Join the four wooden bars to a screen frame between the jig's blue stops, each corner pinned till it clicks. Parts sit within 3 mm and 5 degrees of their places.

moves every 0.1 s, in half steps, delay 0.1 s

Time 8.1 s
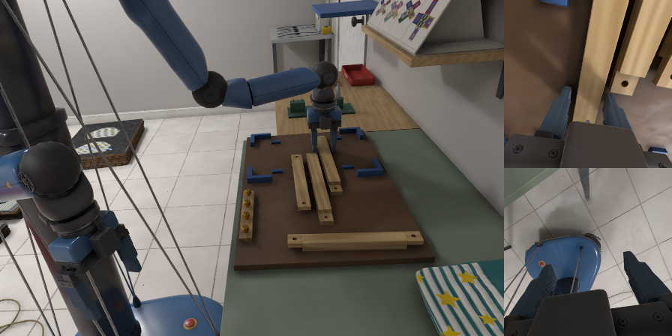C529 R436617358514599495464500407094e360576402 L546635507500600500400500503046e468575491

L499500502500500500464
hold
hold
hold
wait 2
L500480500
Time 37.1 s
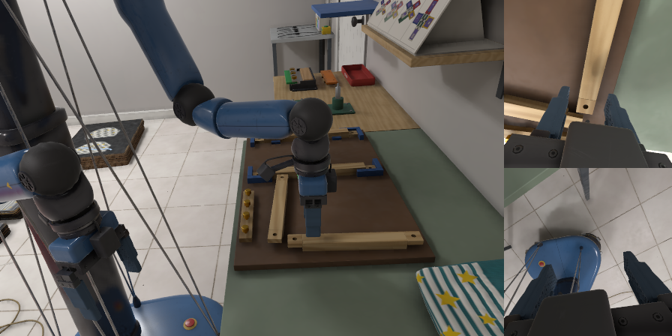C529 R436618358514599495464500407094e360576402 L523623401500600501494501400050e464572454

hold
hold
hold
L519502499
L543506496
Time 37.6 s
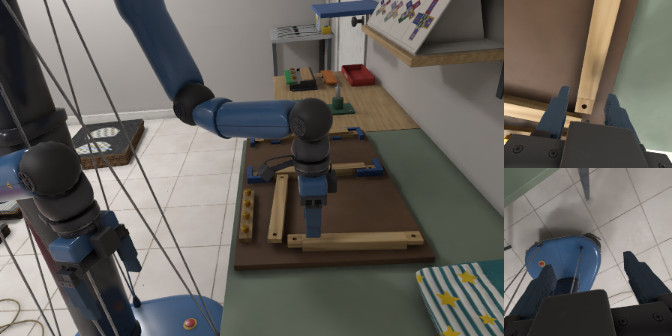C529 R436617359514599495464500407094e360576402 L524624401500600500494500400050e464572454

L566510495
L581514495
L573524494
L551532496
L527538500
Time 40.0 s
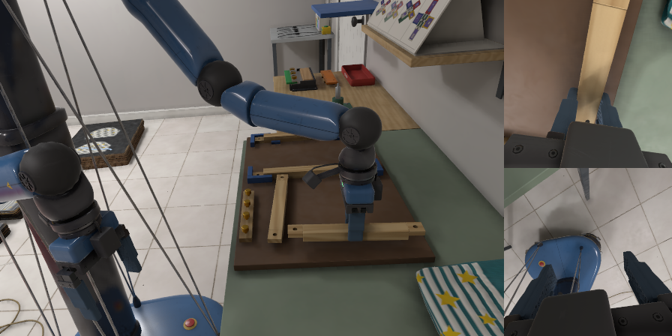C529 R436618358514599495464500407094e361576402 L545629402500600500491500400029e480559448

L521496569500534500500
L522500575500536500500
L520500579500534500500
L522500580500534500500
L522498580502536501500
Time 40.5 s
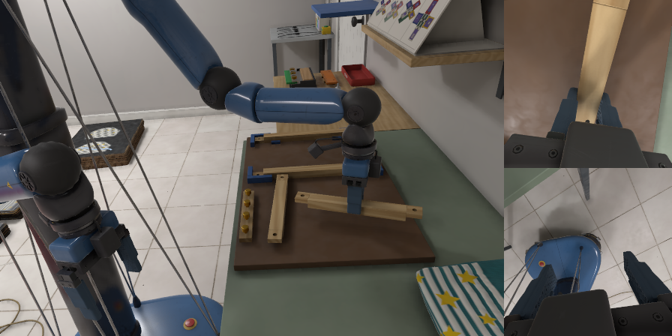C529 R436617359514599495464500407094e361576402 L550627421500600500462500408029e479565458

L522498580502536501500
L524500580500534500500
L525500578501534498500
L523498578501536498500
L522498580500536500500
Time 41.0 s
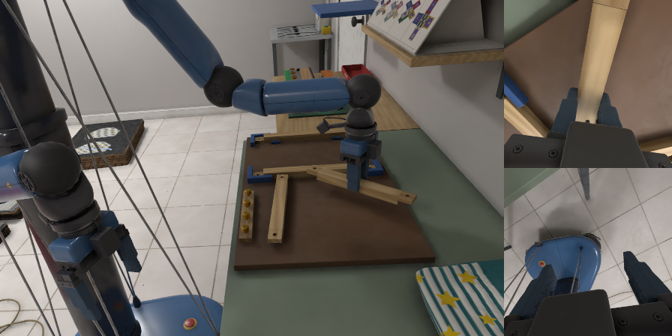C529 R436617359514599495464500407094e360576402 L557627443500600500433500426029e480567468

L522500580500536500500
L522500580500536500500
L524498580502534501500
L524498580502534499500
L522498580501536498500
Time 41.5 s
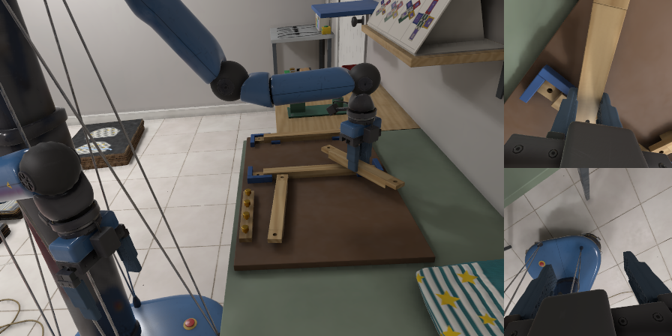C529 R436617359514599495464500407094e360576402 L563627466500600500412500452029e484566476

L522498580500536500500
L522498580500534500500
L522498580500534500500
L523498578500534500500
L521500569501532498500
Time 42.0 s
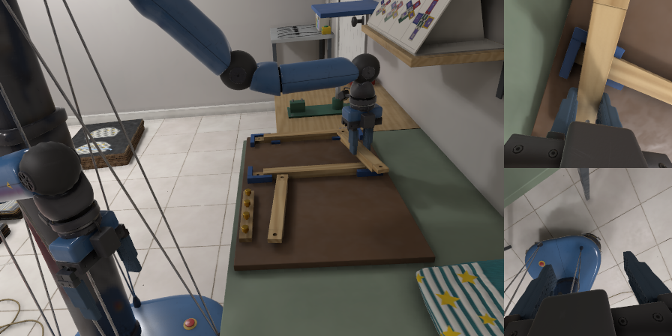C529 R436617359514599495464500407094e360576402 L569627488500600500401500484029e489561486

L516502559502526499500
L513506548502514501500
L510508536500504500500
L506504521
hold
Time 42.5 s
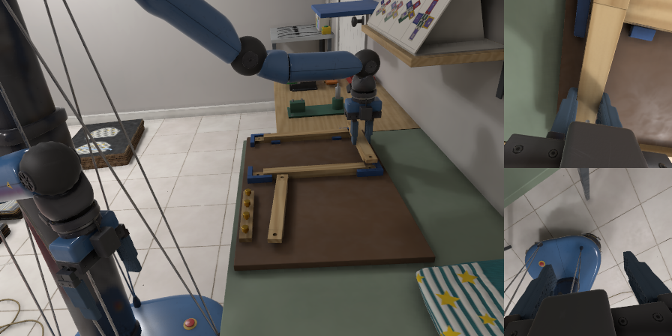C529 R436617359514599495464500407094e360576402 L573628503500600500400500503029e496555493

hold
hold
hold
L500504500
L500510500
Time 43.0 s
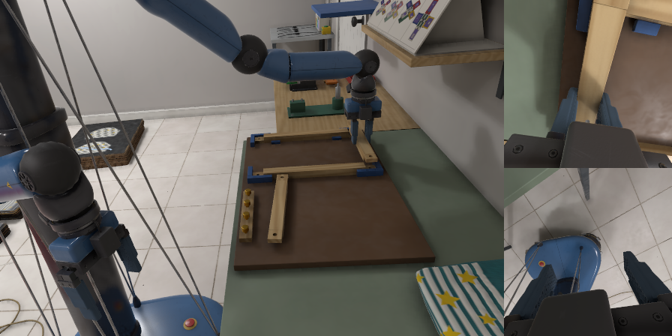C529 R436617359514599495464500407094e360576402 L574628504500600500400500503029e496555493

L502512499
L502512499
L501512498
L500520500
L502516501
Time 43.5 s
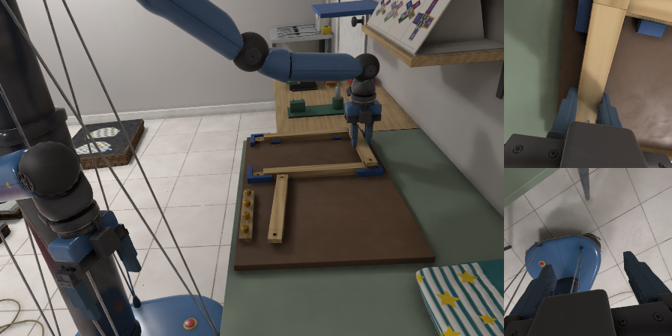C529 R436617358514599495464500407094e360576402 L574632504500600500400500503029e497553493

L499516502
hold
L498512501
hold
hold
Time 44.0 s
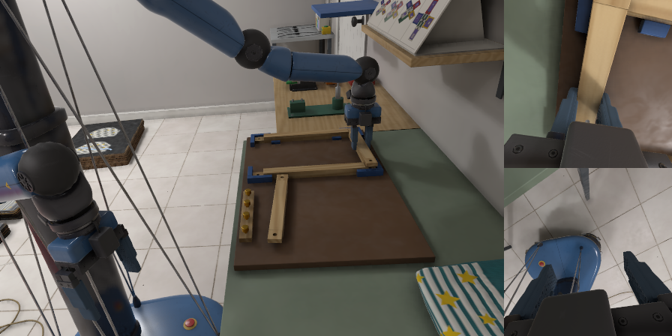C529 R436617358514599495464500407094e360576402 L574633504500600499400500503029e498552494

L498498499
L498486499
L500476500
L500472500
L498480499
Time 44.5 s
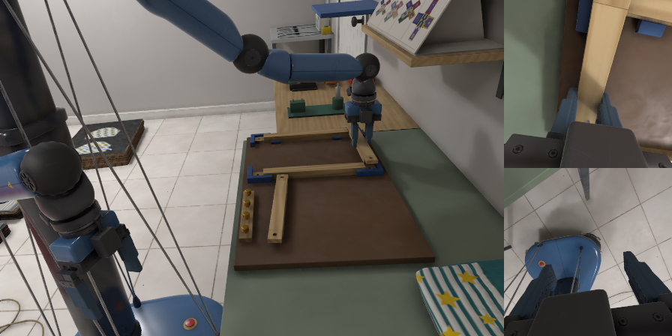C529 R436617359514599495464500407094e361576402 L574630504500600500400500503029e496554493

hold
hold
hold
hold
hold
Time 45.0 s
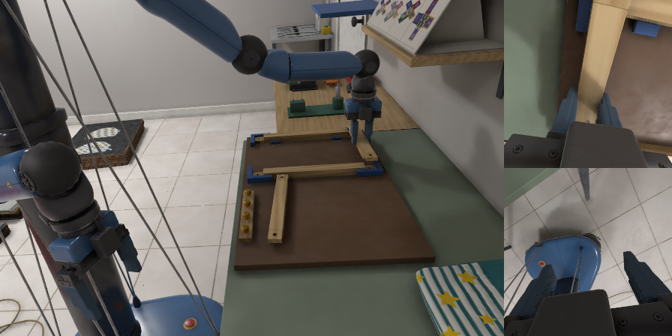C529 R436617359514599495464500407094e360576402 L574629504500600500400500503029e496555493

L501504502504498499500
L501510504506500500500
L501512502504500499500
L504512501
L502514501
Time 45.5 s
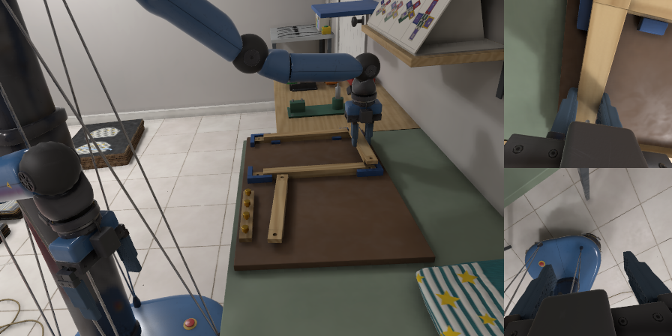C529 R436617359514599495464500407094e360576402 L574631504500600503400500503029e496554493

L502518501
L502518501
L500512500
L499508502500500500500
hold
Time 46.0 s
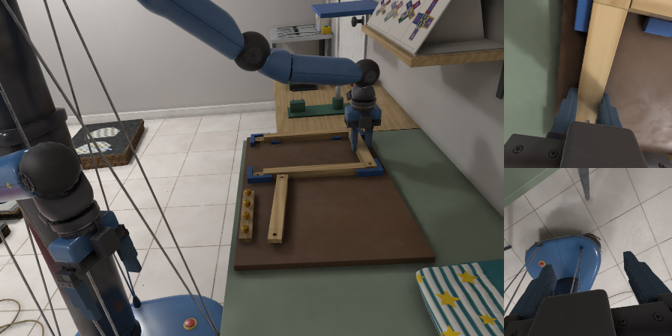C529 R436618358514599495464500407094e360576402 L574635504500600503400500503029e498553493

hold
L500500500500500500512
hold
hold
hold
L500496500
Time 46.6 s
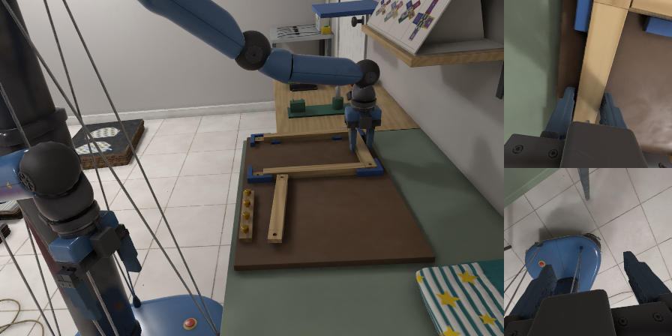C529 R436617359514599495464500407094e361576402 L574635504500600503400500503041e498552493

L500478500
L497460497
L476460482
L452472465500502500509
L431484450
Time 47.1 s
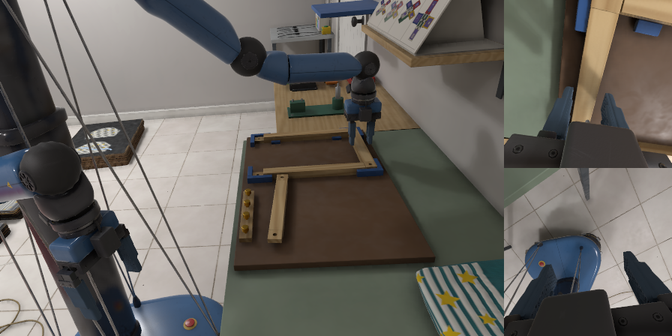C529 R436617359514599495464500407094e361576402 L572628503500600503400500503041e493558491

L419490441498504501500
L415496435498506501500
L415498435
L416498438499504502500
L416498438498504501500
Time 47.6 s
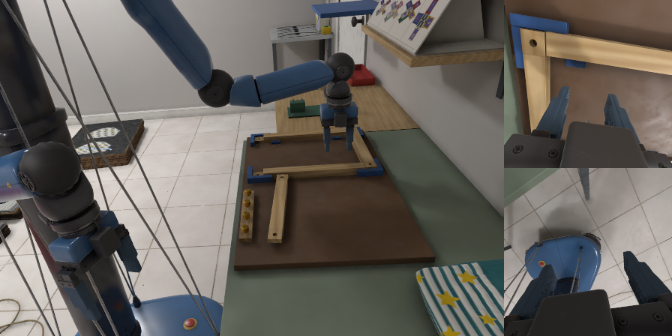C529 R436617358514599495464500407094e360576402 L551625487501600503400501506050e471574484

L417498436498504501500
L417498436498504501500
L416496438498504501500
L416496438498504501500
L419498441499504502500
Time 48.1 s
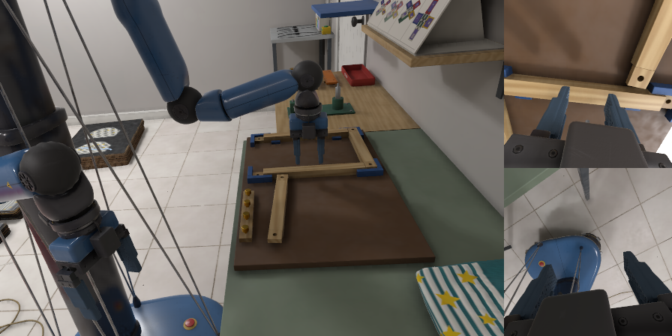C529 R436617359514599495464500407094e361576402 L529624470501600501401501510050e451581481

L427498445499504502500
L443498458
L462500472498502501500
L481502486
L495500494
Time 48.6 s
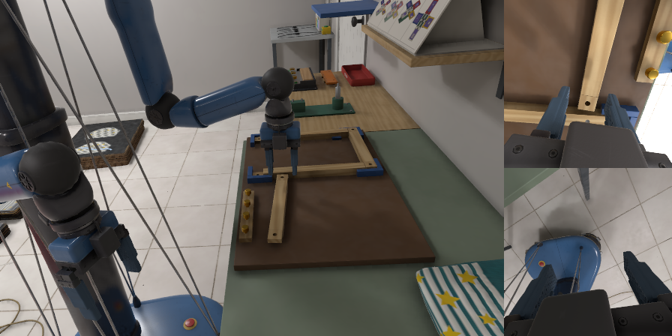C529 R436617358514599495464500407094e360576402 L511623457500600501401500513050e437583481

hold
hold
L497504480
L494506457
L491508433
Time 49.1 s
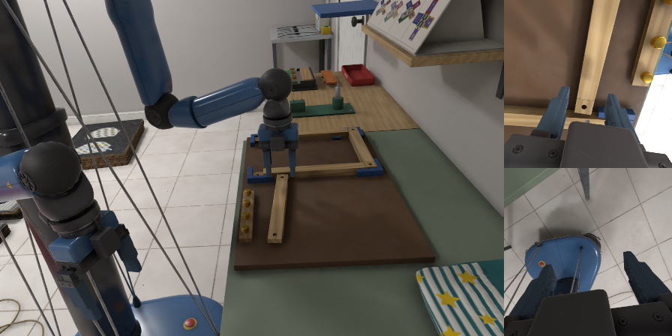C529 R436617359514599495464500407094e361576402 L511624455500600500401500513050e437583481

L488514419
L490526428
L494534448
L495538474
L497536491
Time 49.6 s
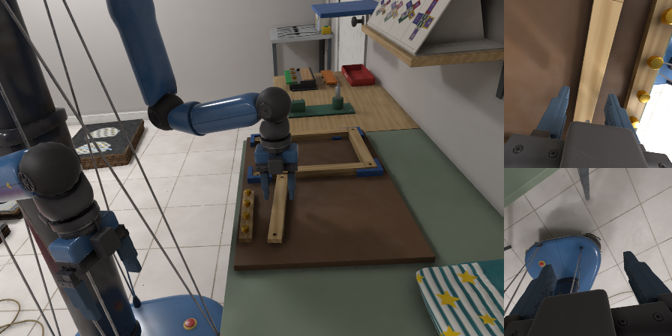C529 R436618358514599495464500407094e360576402 L508630437500600500401500513050e440583477

L498522499
hold
L500500500
L500500500500500500460
L500500500500500500460
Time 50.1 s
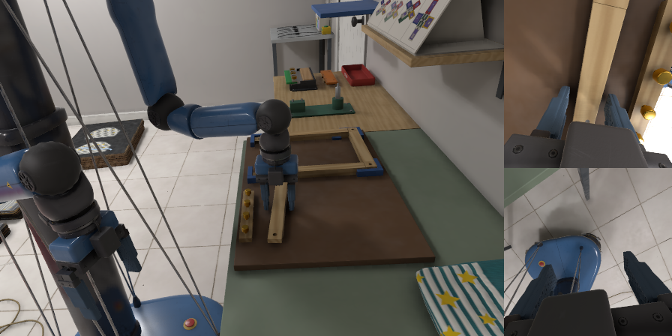C529 R436617359514599495464500407094e360576402 L508635436500600500401500513050e440583478

L500500500500500500460
L500498500500500500460
L500498500500500500470
hold
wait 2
L500478500
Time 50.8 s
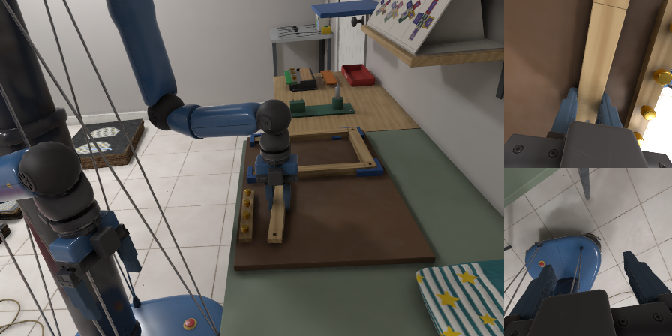C529 R436617358514599495464500407094e360576402 L508635436500600500401500513029e440583477

L498458506
L494462534500498500500
L489476566
L486486590500496500500
L485496602500494500500
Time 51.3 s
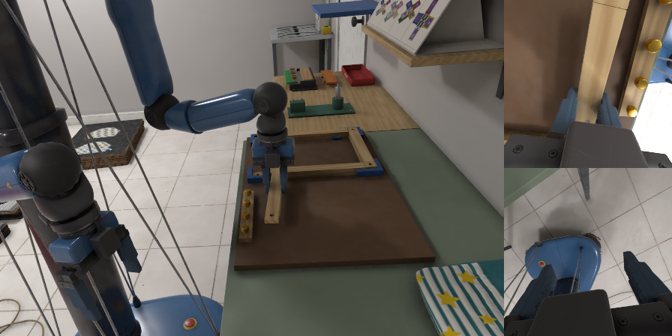C529 R436618358514599495464500407094e361576402 L506627445500600500401500512029e437583480

L483500606
L483500606502496501500
L481500605502494499500
L481500605502494499500
L483500606502496501500
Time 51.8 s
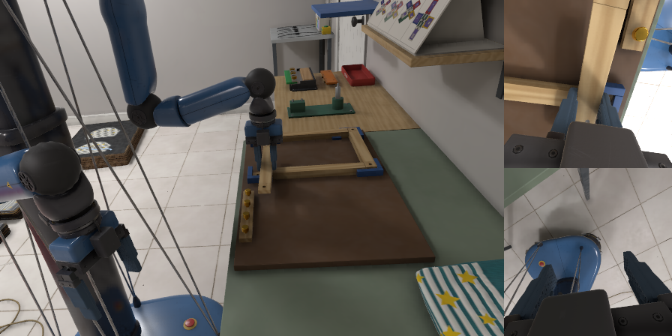C529 R436617359514599495464500407094e361576402 L501627474500600499400500507029e424583485

L485500606502496501500
L484502604502496501500
L484504595502496501500
L489508574
L494510548
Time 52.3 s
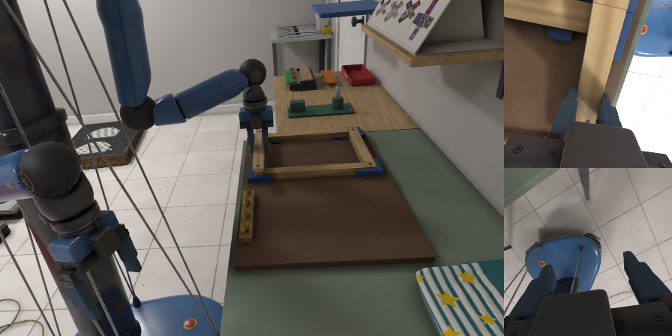C529 R436617359514599495464500407094e361576402 L497627502500600499400500503029e421583482

L497506524
hold
hold
hold
L502504501
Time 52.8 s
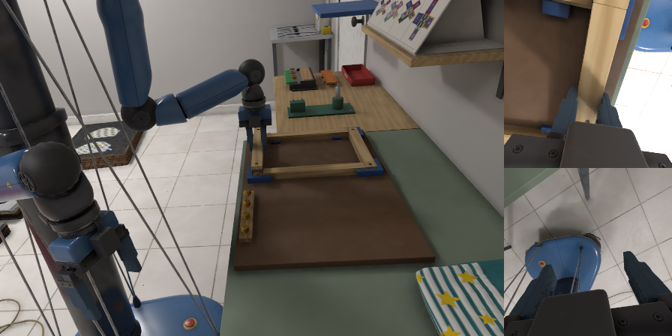C529 R436617359514599495464500407094e360576402 L496629506500600500400500503029e421583481

L500510500
L498512501
L498512501500498500500
L498514499
L498516499
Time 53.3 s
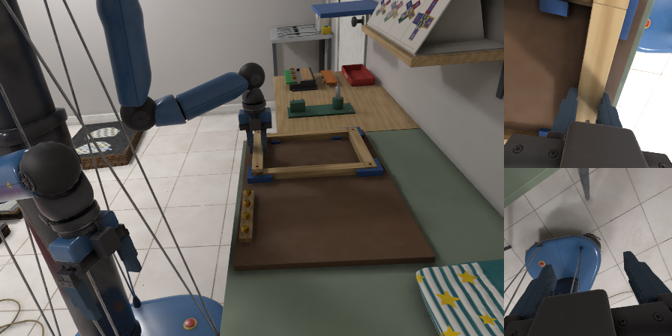C529 R436617359514599495464500407094e360576402 L496632506500600500400500503029e421583481

L500516500
L502512501
L502506501
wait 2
L500500500500500500512
hold
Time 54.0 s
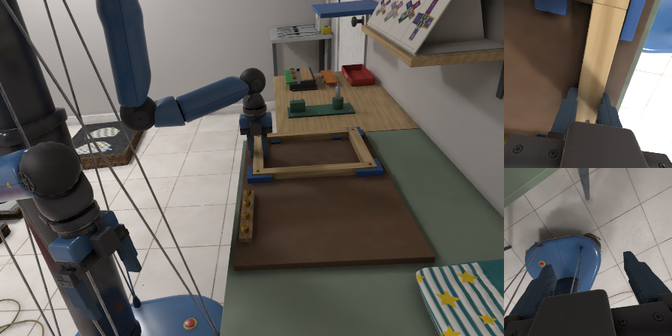C529 R436617359514599495464500407094e360576402 L496635506500600500400500502029e421583481

hold
hold
L500488500
L500468500
L497458482500496500492
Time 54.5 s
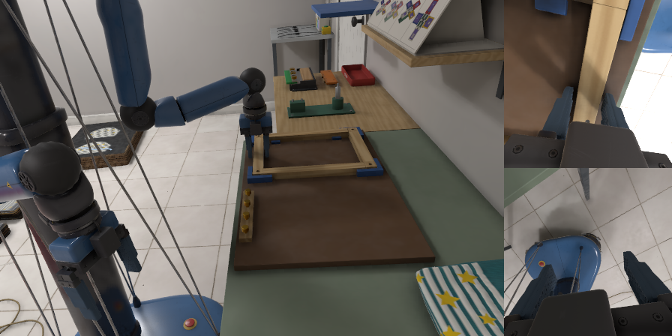C529 R436617359514599495464500407094e360576402 L496634506500600500400500502041e421583481

L493466452498488499500
L490478428496478499500
L487490417494470498500
L487496411492466498500
L487500402492462498500
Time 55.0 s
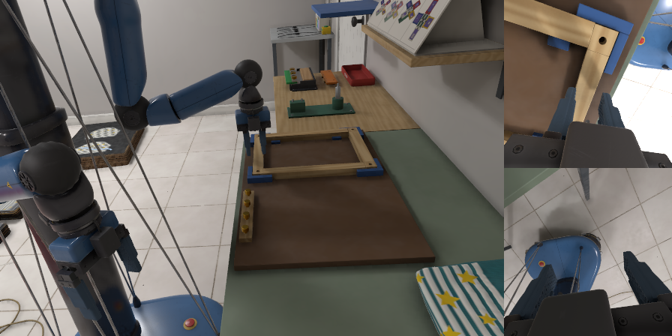C529 R436617359514599495464500407094e360576402 L494626492501600498401501487033e416582482

L487500396492462498500
L486500394492464498500
L487500396492464498500
L486500400492464498500
L488500415492470500500
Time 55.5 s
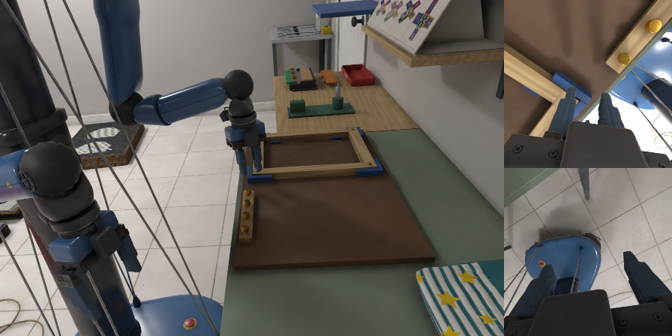C529 R436617359514599495464500407094e360576402 L491626465505600494411502454033e412582489

L491500437494478500500
L497500462496486499500
hold
hold
L500500500
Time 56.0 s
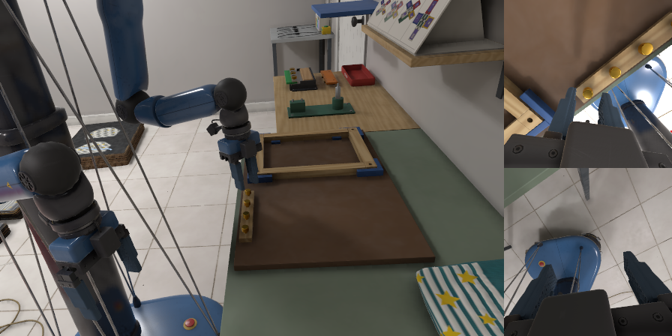C529 R436617358514599495464500407094e360576402 L489626450508599491421501438033e415582492

hold
L500506500
L500516500
L498522499
L500522500
